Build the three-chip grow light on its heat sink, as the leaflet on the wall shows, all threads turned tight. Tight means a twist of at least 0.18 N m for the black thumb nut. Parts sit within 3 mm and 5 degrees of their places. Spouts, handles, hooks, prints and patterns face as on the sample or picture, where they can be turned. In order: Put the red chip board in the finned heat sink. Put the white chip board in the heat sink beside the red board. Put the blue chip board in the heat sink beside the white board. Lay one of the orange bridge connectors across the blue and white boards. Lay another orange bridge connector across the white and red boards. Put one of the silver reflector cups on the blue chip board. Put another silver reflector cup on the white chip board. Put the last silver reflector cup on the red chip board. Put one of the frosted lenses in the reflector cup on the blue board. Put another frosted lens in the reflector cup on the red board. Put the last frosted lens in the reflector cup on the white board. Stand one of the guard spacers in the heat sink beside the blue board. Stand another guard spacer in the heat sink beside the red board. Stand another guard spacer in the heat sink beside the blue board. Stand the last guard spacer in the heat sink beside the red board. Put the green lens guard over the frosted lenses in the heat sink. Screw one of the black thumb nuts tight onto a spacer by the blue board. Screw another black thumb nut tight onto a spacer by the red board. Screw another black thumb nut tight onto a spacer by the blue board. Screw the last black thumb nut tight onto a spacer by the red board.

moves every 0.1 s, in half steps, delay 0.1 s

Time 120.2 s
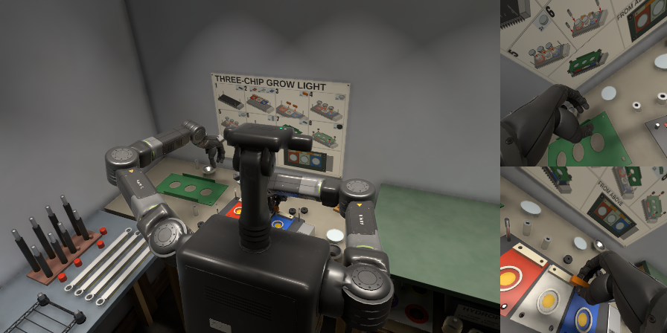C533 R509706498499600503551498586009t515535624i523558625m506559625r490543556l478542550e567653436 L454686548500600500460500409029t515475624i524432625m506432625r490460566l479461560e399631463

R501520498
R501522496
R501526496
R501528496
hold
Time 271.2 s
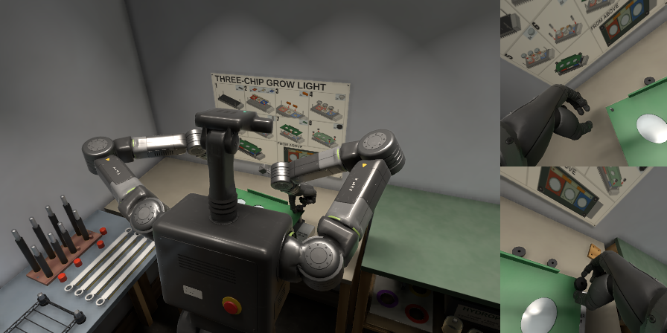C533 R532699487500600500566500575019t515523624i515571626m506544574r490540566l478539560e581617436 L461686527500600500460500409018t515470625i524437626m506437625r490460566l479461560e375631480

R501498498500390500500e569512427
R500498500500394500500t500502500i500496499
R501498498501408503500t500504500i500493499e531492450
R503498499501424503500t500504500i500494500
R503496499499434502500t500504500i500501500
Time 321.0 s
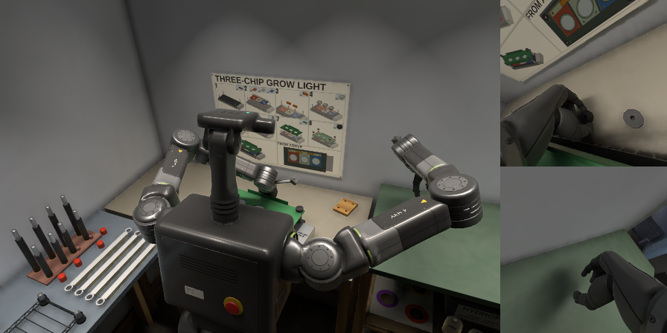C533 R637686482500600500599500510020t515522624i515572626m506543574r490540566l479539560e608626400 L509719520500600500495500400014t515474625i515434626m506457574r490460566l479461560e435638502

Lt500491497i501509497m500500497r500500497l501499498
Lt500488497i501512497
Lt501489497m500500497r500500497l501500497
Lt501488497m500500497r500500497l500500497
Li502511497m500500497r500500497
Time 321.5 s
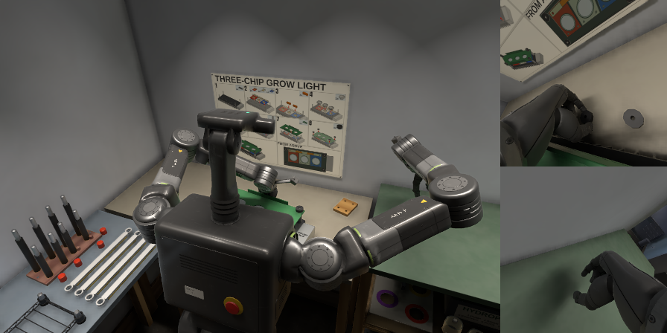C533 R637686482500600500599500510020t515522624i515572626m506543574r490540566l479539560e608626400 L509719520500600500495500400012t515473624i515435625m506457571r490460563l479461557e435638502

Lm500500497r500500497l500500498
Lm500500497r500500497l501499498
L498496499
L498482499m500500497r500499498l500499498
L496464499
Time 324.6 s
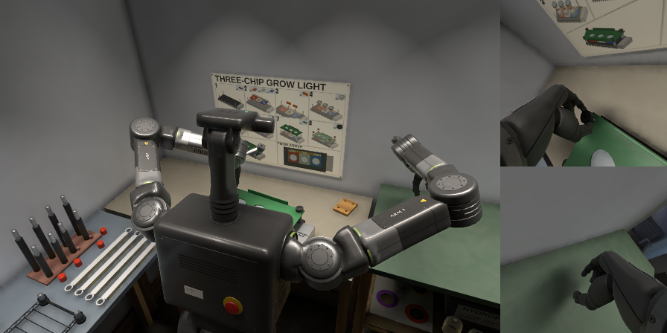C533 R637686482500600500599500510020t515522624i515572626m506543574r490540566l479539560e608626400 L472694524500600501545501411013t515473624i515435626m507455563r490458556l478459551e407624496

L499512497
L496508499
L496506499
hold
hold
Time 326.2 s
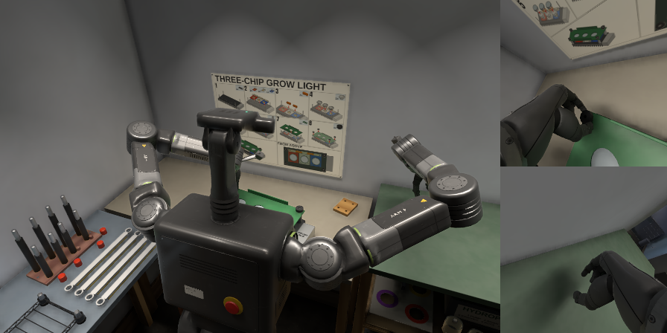C533 R637686482500600500599500510020t515522624i515572626m506543574r490540566l479539560e608626400 L473699524499600500520500402013t516473624i515434625m507455563r490457556l478459551e402627495

L499500497501606498500
L501500498500602500500e428520463
L501500498500594500500
L499500497501584498500
L499500497501578498500
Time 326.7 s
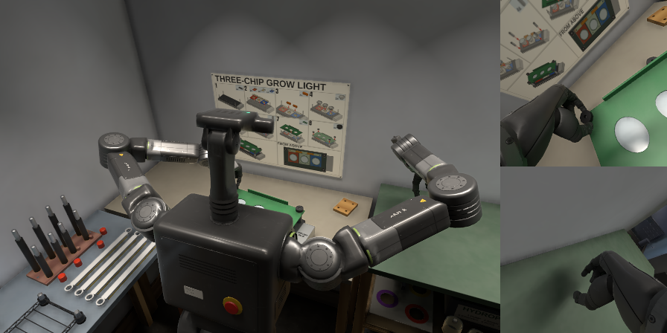C533 R637686482500600500599500510020t515522624i515572626m506543574r490540566l479539560e608626400 L473699524499600500437499422013t515473624i515435625m507455563r490457556l478459551e383631486

L501498498501576498500
L501498498500576500500
L501500498500578500500m500501501r500500501l501500501
L499500497500582500500t500493499
L499500496500588500500
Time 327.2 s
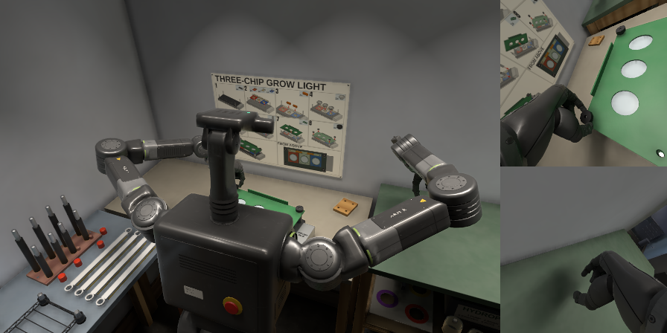C533 R637686482500600500599500510020t515522624i515572626m506543574r490540566l479539560e608626400 L473699524500600500403500477013t516473624i515435625m507455564r490457557l478459551e381636486

L499500496500596500500
L499500496500604500500e568518542
L499500497500608500500
L499500497500612500500e593508543
L499500496500610500500
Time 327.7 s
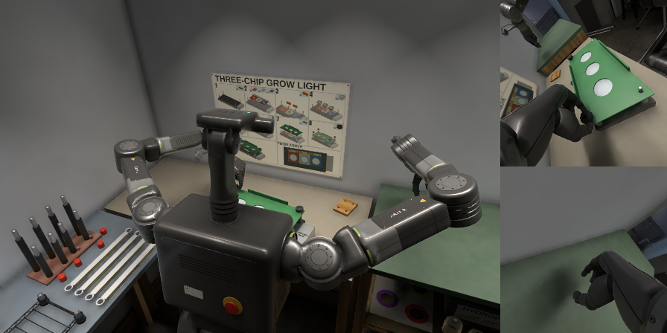C533 R637686482500600500599500510020t515522624i515572626m506543574r490540566l479539560e608626400 L473699524500600500417500556013t516473624i515435625m507456564r490457557l479459552e394642495

L498500495500608500500e599502532
L497500497501608503500
L497500497501608503500t499494499i501506499
L497500497501580503500t500497500i501503500e566498511
Lt500501500i500499500
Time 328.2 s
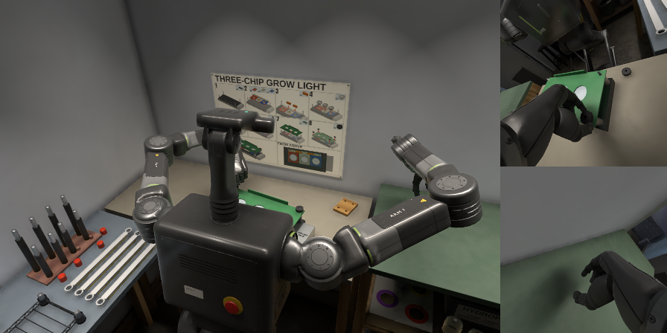C533 R637686482500600500599500510020t515522624i515572626m506543574r490540566l479539560e608626400 L473699523501600500495500600013t516474624i515435625m507456564r490457557l479459552e416643502

L498500499501476503500
L498500499501428503500t499501500i499498500e453504494
L496500501500398500500t500502500i500497500
L496498501500390500500e408498477
L496496499500386500500
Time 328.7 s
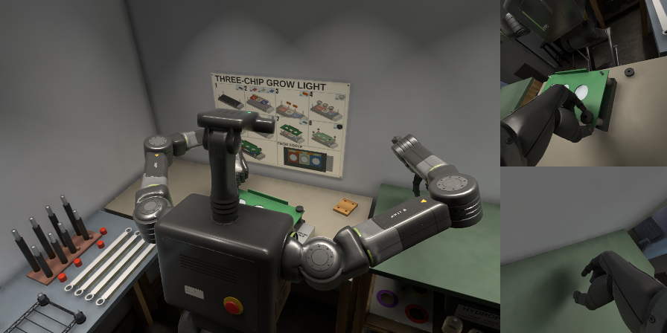C533 R637686482500600500599500510020t515522624i515572626m506543574r490540566l479539560e608626400 L473699523500600500472500596017t515476625i515433625m507456564r490457557l479459552e411643501

L498496499500388500500i500499500m500501503r500501502l500501502e405490463
L500496500500388500500t499500500i500499500m500500506r500502504l501502503
L500496500500388500500i500499500m500501507r500500504l500502505
L500496500501396498500i500499500m500500503r500500504l500501504e432480458
L498496499503406499500m500500502r500500503l500500503e450462463
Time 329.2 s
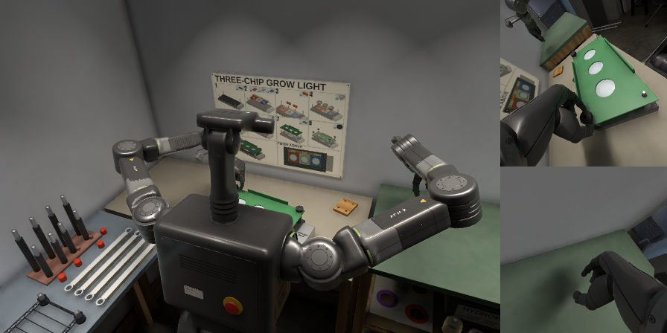C533 R637686482500600500599500510020t515522624i515572626m506543574r490540566l479539560e608626400 L473699524499600499405499532019t515477625i515431625m507456570r490459561l479461555e388641492

L498496499503414499500m500500502
L501496498501422498500r500500502l500500502
L501500498498426499500m499500502r500500502
L499498497500428500500m499500502r500501501e496486494
Re500502500 L499498497500424500500r500501501e501512503
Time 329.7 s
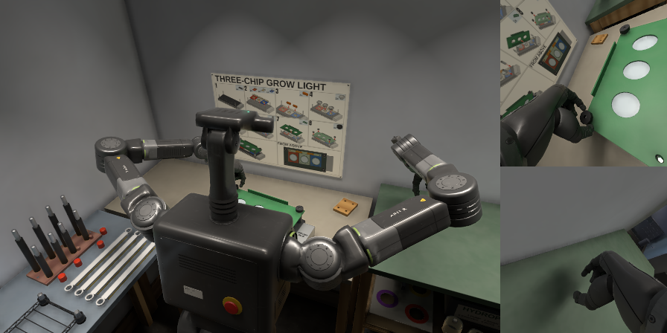C533 R637686482500600500599500510020t515522624i515572626m506543574r490540566l479539560e608626400 L473699524500600499408500461019t515477625i515430625m507457573r490459565l478461559e380633485

Re499500502 L498498499500418500500e509528512
L499496502500412500500
L499496502500402500500
L500498500500392500500
L500498500502388501500e592480546
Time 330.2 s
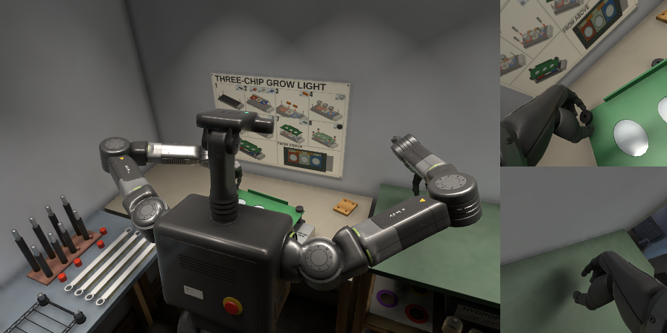C533 R637686482500600500599500510020t515522624i515572626m506543574r490540566l479539560e608626400 L473699524500600499457499410019t515477625i515430625m506457574r490460566l478461559e385636489

L498498499501386503500
L496496499499388502500
L496498499499388502500e601498533
L497500497499388502500e602482523
L499500497497388501500t500493500i500504500e600462511
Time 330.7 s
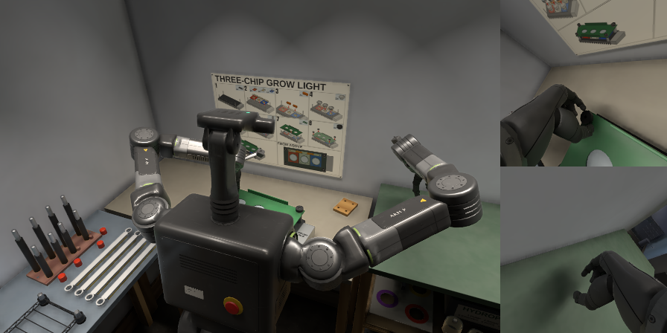C533 R637686482500600500599500510020t515522624i515572626m506543574r490540566l479539560e608626400 L473698524501600500549500413019t515477625i515430625m506457574r490460566l478461559e407633498

L499496497497388501500e595458503
L499496497499408502500t500494500i500505500e575464498
L496496499499448502500t501500499i500505500
Lt501497499i500502500
Lt501492498i500505498m500499499r500500499l501500499
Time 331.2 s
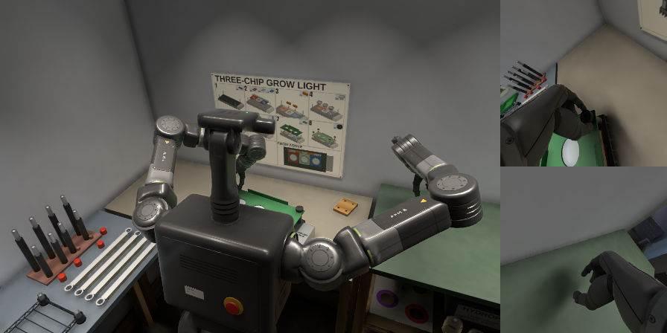C533 R637686481500600500599500510020t515522624i515572626m506543574r490540566l479539560e608626400 L473699524500600500596500474013t514473625i515433626m506457574r490460566l478461559e426625499

Lt502489498i501506498m500500497r500500497l501500497
L498498499500506500500
L498498499501538498500m500500497r500500497
L497498501501578498500m500500497r500500497l500500498e460484492
L497498501501604498500t501491498m500500497l500500498
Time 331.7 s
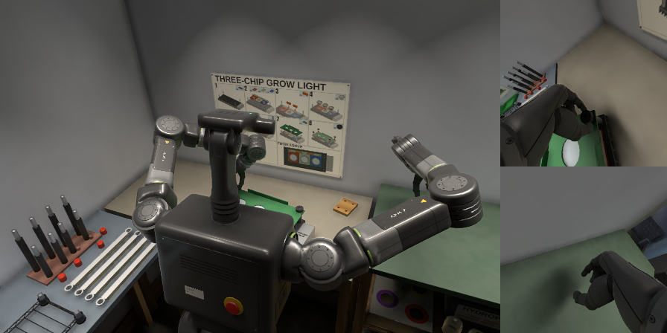C533 R637686482500600500599500510020t515522624i515572626m506543574r490540566l479539560e608626400 L473699524500600499594500466012t514472625i516434625m506457571r490460563l479461556e425625499

L497498501500610500500m500500497r500500497l500499498e429486485
L497498501500610500500
L499498502501610498500m500500497r499499498l500499498e409500475
L500498500501610498500
L500498500501610498500
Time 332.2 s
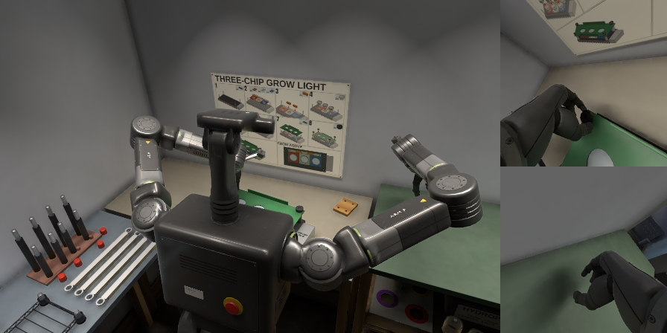C533 R637686482500600500599500510020t515522624i515572626m506543574r490540566l479539560e608626400 L473699524500600499530499405012t514472625i516434625m506457567r490459559l479460554e406622495

L499498497501608498500m500499499r500499499l500499499e398542465
L499498497501606498500
L499498497501598498500
L501498498501586498500
L501498498501578498500
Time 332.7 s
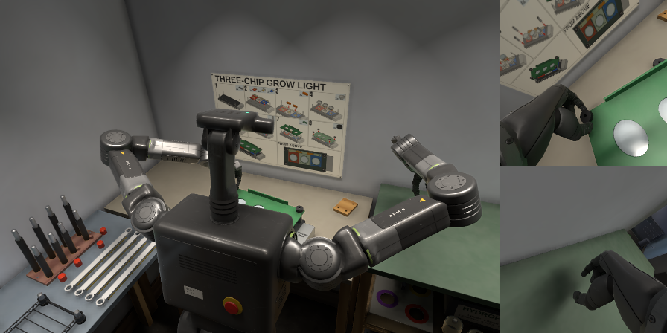C533 R637686482500600500599500510020t515522624i515572626m506543574r490540566l479539560e608626400 L473699524500600499443499418012t515472624i516433625m506456565r490458558l478459552e384630487

L501498498501576498500
L501498498501574498500
L501498498502574501500
L501498498502578501500
L501498496500584500500
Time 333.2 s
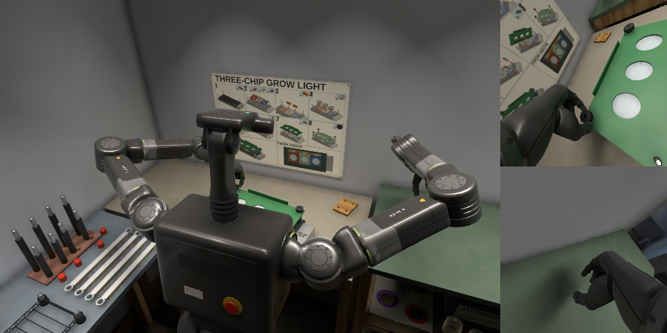C533 R637686482500600500599500510020t515522624i515572626m506543574r490540566l479539560e608626400 L473699524500600500405500469012t515472625i516433625m506456565r490458558l478459552e381634485

L499498496498590499500
L499498496500600500500e557520538
L499498496501606498500
L500498494501612498500
L500498494500612500500e596510541
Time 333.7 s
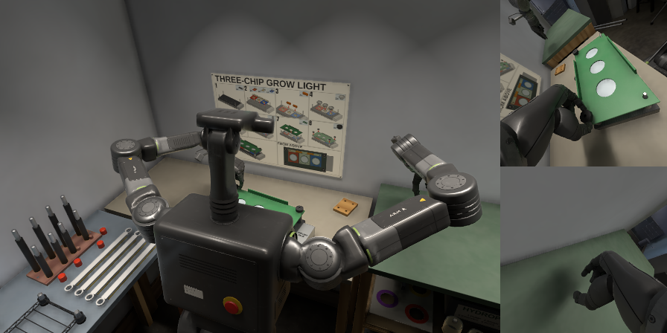C533 R637686482500600500599500510020t515522624i515572626m506543574r490540566l479539560e608626400 L473699524500600500411500546012t514472625i516433625m506456565r490458558l478459552e391640493

L499498496500612500500
L498498495500612500500e600496528
L498498495502612501500
L498498495501596503500t500495499i500504499
L497498497501558503500t500499500i500501500
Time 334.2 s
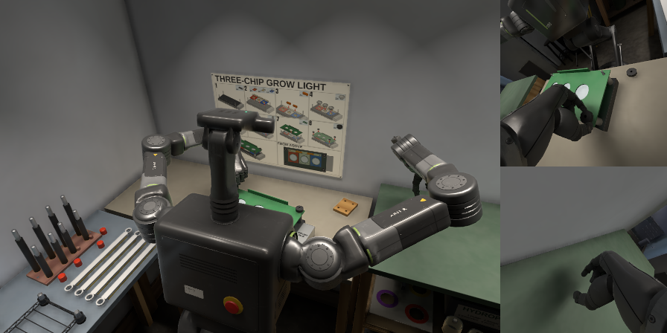C533 R637686482500600500599500510020t515522624i515572626m506543574r490540566l479539560e608626400 L473699524501600499486501599013t515473625i516434625m506456565r490458558l478459552e414642501

L496498499501508503500t499500500i500499500
L496498499502450501500t499501500i500498500e471498498
L498498499502410501500t499501500i500497500
L496498501502390501500t500502499i500496500
L496498501500388500500i500499500e407498475
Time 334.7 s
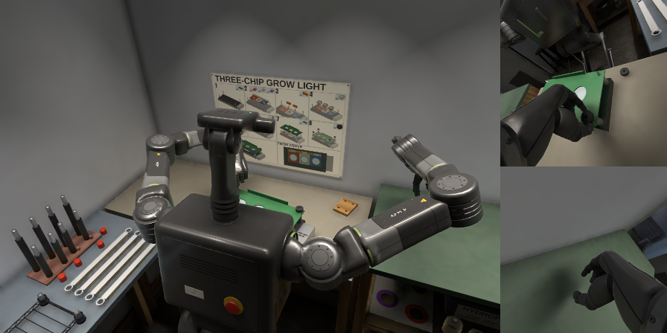C533 R637686482500600500599500510020t515522624i515572626m506543574r490540566l479539560e608626400 L473699523500600500481500598016t514475625i516432625m506456565r490458558l478459552e413642501

L496498501500388500500
L500498500500386500500t501502500m500501503r500500502l500500502e406486459
L498500499500386500500t501501500i500499500m500501506
L497496501501392498500m500501507r500501506l501502503
L497496501503402499500m500500503l500501503e443474462
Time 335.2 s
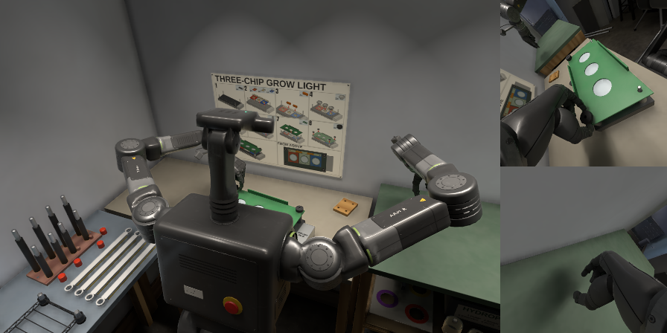C533 R637686482500600500599500510020t515522624i515572626m506543574r490540566l479539560e608626400 L473699523499600499409499541019t515477624i516431625m506457567r490458559l478459554e390640493

L500496500503410499500t500499500m500500502r500501505l500500503e462460469
L501496498501418498500m500500502r500500502l500500502
L501496498501424498500r500500502l500500502
L499498497500426500500m500500502
L499498497500426500500m500499502e498500499
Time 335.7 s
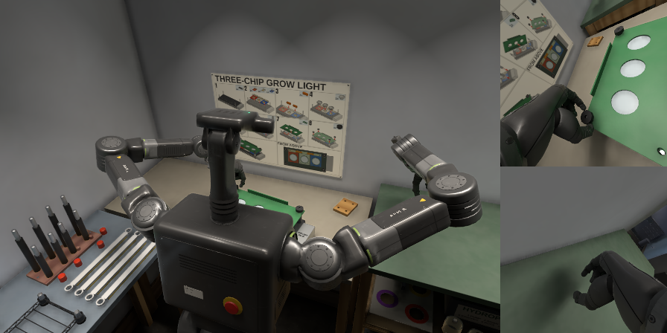C533 R637686482500600500599500510020t515522624i515572626m506543574r490540566l479539560e608626400 L473699524500600500406500467018t515477624i516429625m506457573r490459565l478460558e381633485

L498498499500424500500l501501501e501526509
L499500502500420500500
L499496502500412500500
L500496500500402500500
L498498499500394500500
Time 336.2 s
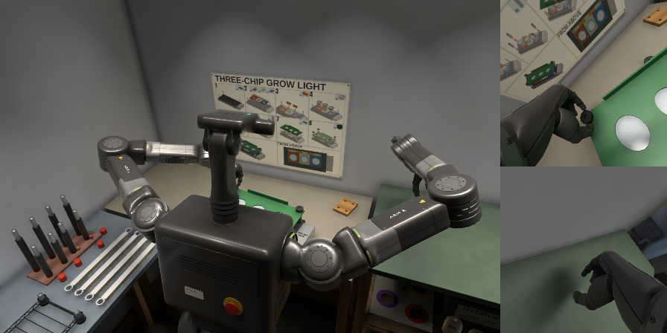C533 R637686482500600500599500510020t515522624i515572626m506543574r490540566l479539560e608627400 L473699524500600499447499415019t515477624i516429625m506456574r490459566l479461559e383634487

L498498499500390500500
L500498500502388501500
L498498499499388502500e606488537
L499500497499388502500i499500500
L497498497499388502500e597488520
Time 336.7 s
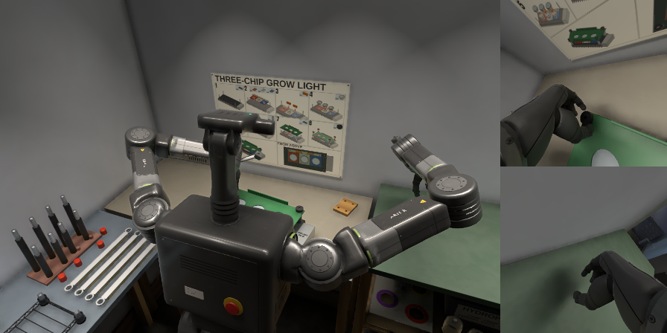C533 R637686482500600500599500510020t515522624i515572626m506543574r490540566l479539560e608626400 L472699524501600500536500407019t515477624i516429625m506456574r490459566l479461559e404631497

L498504495497390501500t500495500i499504500e594476511
L499498497497390501500e589460501
L498496499499418502500i500505500e565466496
L496496499500460500500t500502500i500505500
Li501505500
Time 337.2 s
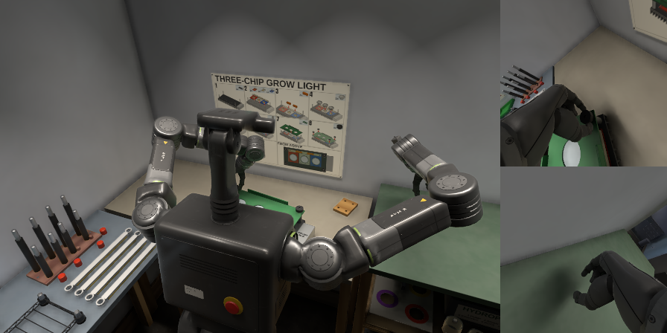C533 R637686482500600500599500510020t515522624i515572626m506543574r490540566l479539560e608626400 L473699524500600500595500470014t514474624i515433625m506456574r490459566l479461559e425625499

Lt501496499i500503499
Lt501490498i501506498m500500497r500500497l500500498
L500498500500512500500
L500498500500550500500t501492499m500500497r500500497l501500497
L497498501500588500500i501507498m500500497r500500497
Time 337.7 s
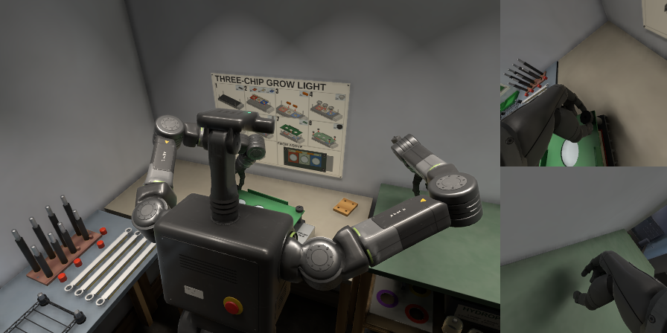C533 R637686482500600500599500510020t515522624i515572626m506543574r490540566l479539560e608626400 L472699524500600500596500472013t514473624i515435625m506456572r490459564l478461558e426625499

L497498501501608498500t501494499m500500497l501499498e439482486
L498498499501610498500m500500497r500500497l500500498
L498498499501610498500
L500498500500610500500m500500497r500499497l500499498e403504475
L500498500502610501500
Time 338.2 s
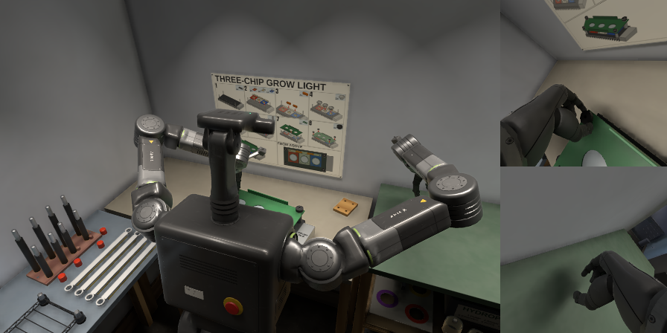C533 R637686482500600500599500510020t515522624i515572626m506543574r490540566l479539560e608626400 L473699524500600499542499409013t515474624i515435625m506456568r490460560l479460554e409622496

L501498498503608499500e395538468
Re502508501 L499498497501608498500t500492498i501506499m500499498r499499499l500499499
L498498499501604498500
L498498499501592498500
L499498497500584500500
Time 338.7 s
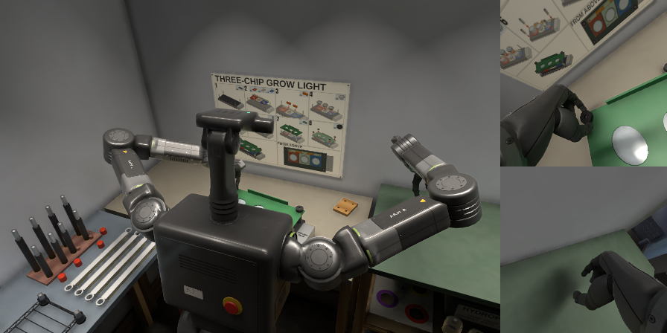C533 R637686482500600500599500510020t515522624i515572626m506543574r490540566l479539560e608627400 L473699524500600499453499412013t515473624i515435625m506455565r490458558l478458552e386629488

L501498498500578500500
L500498500501574498500
L500498500501574498500
L498498499500576500500
L499498497500580500500
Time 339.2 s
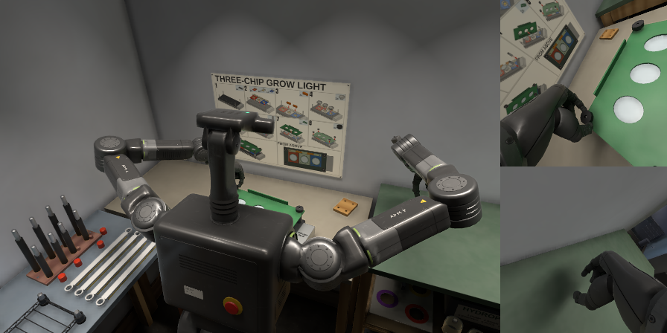C533 R637686482500600500599500510020t515522624i515572626m506543574r490540566l479539560e608627400 L473699524500600500408500461013t515473624i515435625m506455564r489458558l478458552e380634485

L499498497500584500500
L499498497500592500500t498494499
L499498497500602500500e562516540
L499498496500610500500
L499498496500612500500
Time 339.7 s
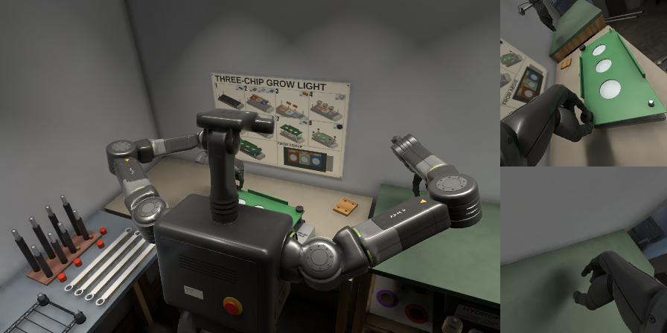C533 R637686482500600500599500510020t515522624i515572626m506543574r490540566l479539560e608627400 L473699524500600500406500533013t515473624i515434625m506455564r489458558l478458552e388640491

L499498496499614502500e600510541
L499498497499612502500
L497498497499614502500e606502530
L497498497501612503500
L497498497501588503500t499497499i500503499e572492512
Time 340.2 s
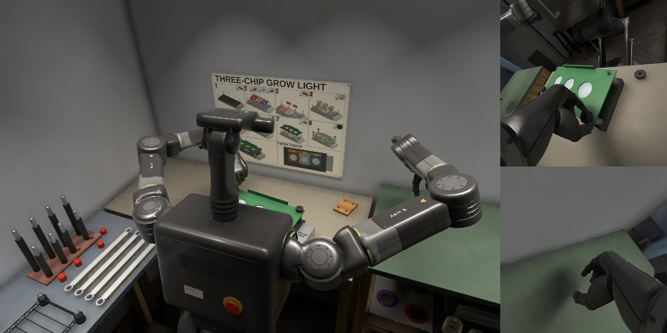C533 R637686482500600500599500510020t515522624i515572626m506543574r490540566l479539560e608626400 L473699523502600500472501596013t515473624i515434625m506455564r489458558l478458552e410642500

L499498497501548504500t501500500i500499500
L497498497501490504500t500501500
L499498497501436503500t500502500i500498500
L496498499500402500500t499502500i500498500e426504488
L496498499500392500500t500502500i500497500
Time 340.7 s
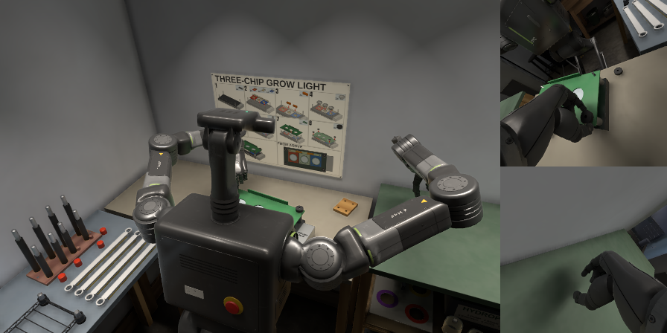C533 R637686482500600500599500510020t515522624i515572626m506543574r490540566l479539560e608626400 L473699523500600500492500600016t515475624i515433626m506455564r489458558l478458552e415642501

L496498499500388500500t500502500e406496472
L499496497500388500500m500501503r500500502l500501502
L498496499498388499500m500501505r500500504l500502504e409486458
L498498499498390499500t501500500m500500506r500501504l500500503
L500498500501396498500m500500506r500500503l501501504
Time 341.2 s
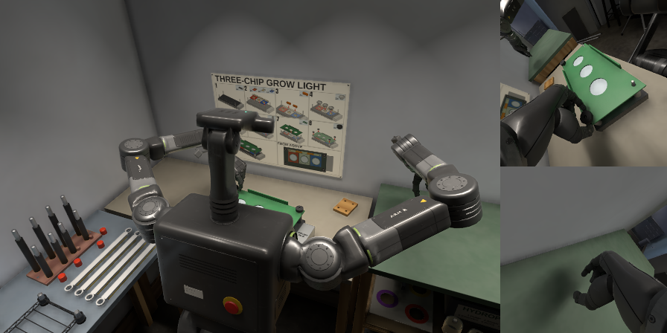C533 R637686482500600500599500510020t515522624i515572626m506543574r490540566l479539560e608626400 L473699523499600500415499552019t514477624i515430626m506456567r490458560l478459554e393641494

L501498498501404498500m500501504r500500502l501501503e449472464
L501496498501412498500m500501503r500500502l501501503
L501496498500420500500r500500502
L501496498500426500500
L499498497500428500500r500501501l500500501
